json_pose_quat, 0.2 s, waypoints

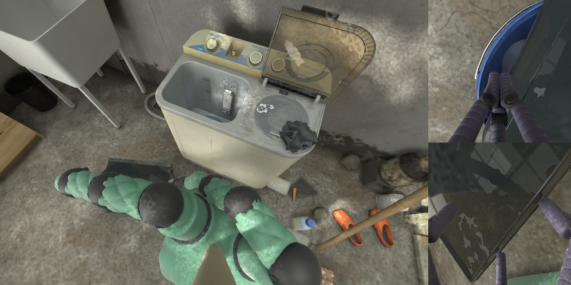R 123 408 254, -25 65 -72, 93 -4 -35, 102. L -23 784 274, 22 22 -95, 93 -34 14, 2. Camera 27 30 1455, 38 17 -91, 41 -91 0
{"right": {"position": [0.123, 0.408, 0.254], "rotation": [0.353, -0.710, -0.597, -0.124], "gripper": 0.102}, "left": {"position": [-0.023, 0.784, 0.274], "rotation": [0.027, -0.803, -0.574, -0.158], "gripper": 0.002}}

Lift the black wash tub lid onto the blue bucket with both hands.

{"right": {"position": [0.124, 0.417, 0.259], "rotation": [0.362, -0.701, -0.600, -0.130]}, "left": {"position": [-0.021, 0.776, 0.265], "rotation": [0.018, -0.805, -0.572, -0.156], "gripper": 0.000}}
